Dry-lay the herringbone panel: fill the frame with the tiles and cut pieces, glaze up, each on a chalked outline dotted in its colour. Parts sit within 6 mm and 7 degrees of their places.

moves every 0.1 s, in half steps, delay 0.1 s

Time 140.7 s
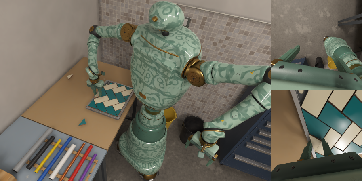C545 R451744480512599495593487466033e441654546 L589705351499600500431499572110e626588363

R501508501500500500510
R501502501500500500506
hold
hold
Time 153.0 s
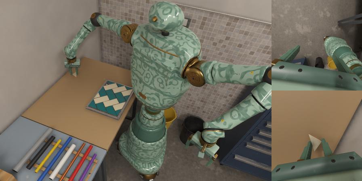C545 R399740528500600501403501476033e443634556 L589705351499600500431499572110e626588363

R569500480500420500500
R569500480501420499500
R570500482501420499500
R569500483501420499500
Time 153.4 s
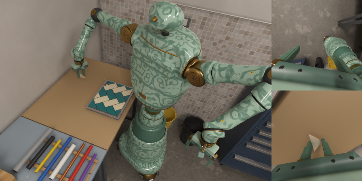C545 R414740523500600501432500427033e444627556 L589705351499600500431499572110e626588363

R570500485500420497500
R570502485500422497500
R572502486500420500500
R572500486500420500500
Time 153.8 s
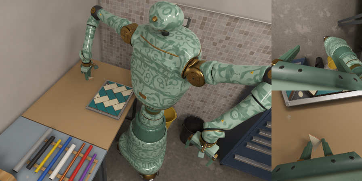C545 R428740520500600500483500401033e444624556 L589705351499600500431499572110e626588363

R570500487500422497500
R570502487500420497500
R571502490501420499500
R571500490501420499500
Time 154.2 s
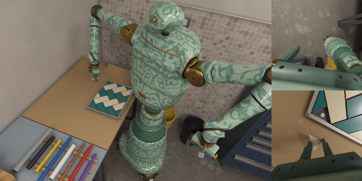C545 R443740517500600500541500409033e444623556 L589705351499600500431499572110e626588363

R571500490500422497500
R564500492500430497500
R555502495499440499500
R541512498500456500500
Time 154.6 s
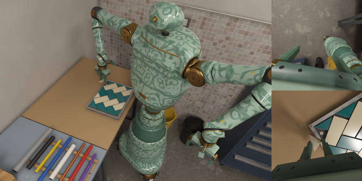C545 R457740514501600500583499444033e444626557 L589705351499600500431499572110e626588363

R527520498500470500500
R514516500501484499500
hold
hold
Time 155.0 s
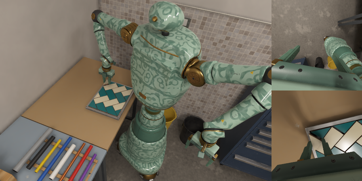C545 R464742514501600500594499466033e445632557 L589705351499600500431499572110e626588363

hold
hold
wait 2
R500500500499500496500
R501500501497500492500
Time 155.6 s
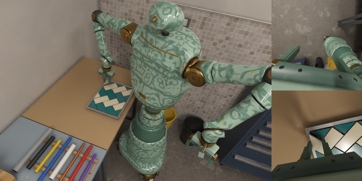C545 R464742514502600500594498466033e445632557 L589705351499600500431499572110e626588363

R503500503496500487500
R503498503494502486500
R500498500494502489500
R500498500496500493500
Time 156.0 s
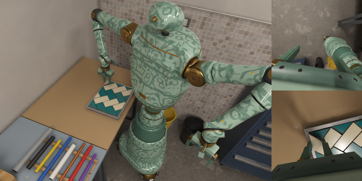C545 R464742514510599496593489466033e444629557 L589705351499600500431499572110e626588363

R500498500
hold
R500508500
R501518501
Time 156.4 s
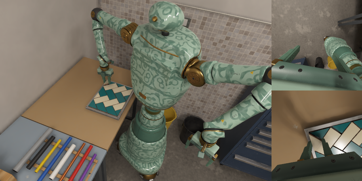C545 R464742514512599495593487466033e444628557 L589705351499600500431499572110e626588363

R501516501
R500508500500500500510
R500502500500500500506
hold
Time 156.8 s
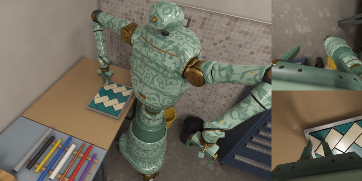C545 R464745514512599495593487466040e445631557 L589704351499600500431499572110e626588363

hold
R500496500
R500484500
R499470499500502500540
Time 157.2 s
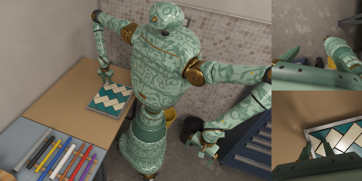C545 R464745514512599495593487466039e445631557 L589705351499600500431499572110e626588363

R487464499501504501540
R473462499501508504540
R458454498503512508531e503450497
R448444497504514510500
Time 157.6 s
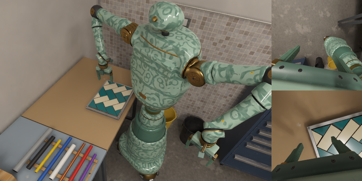C545 R460737514510599496592489462108e444623556 L589705351499600500431499572110e626588363

R443440495504516510500
R448444497504514510500
R459456496504510507500
R473472499501508504500
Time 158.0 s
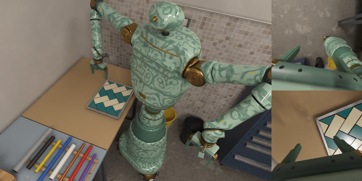C545 R449725514503600499588497453110e445611554 L589705351499600500431499572110e626588363

R486486500500504503500
hold
hold
hold
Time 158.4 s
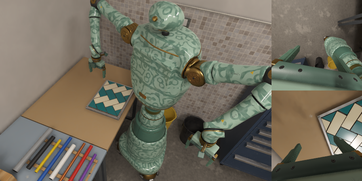C545 R446723514501600499587498451110e446606553 L589705351499600500431499572110e626588363

hold
hold
hold
hold
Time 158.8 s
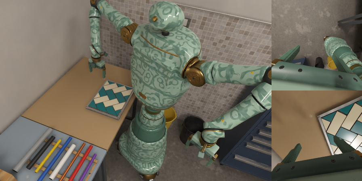C545 R446723514501600499587498451110e445606553 L589705351499600500431499572110e626588363

hold
hold
hold
hold
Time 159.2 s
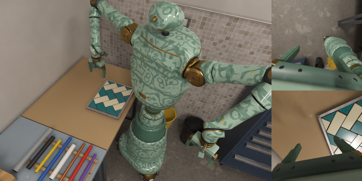C545 R446723514501600499587498451110e445606553 L589705351499600500431499572110e626588363

done
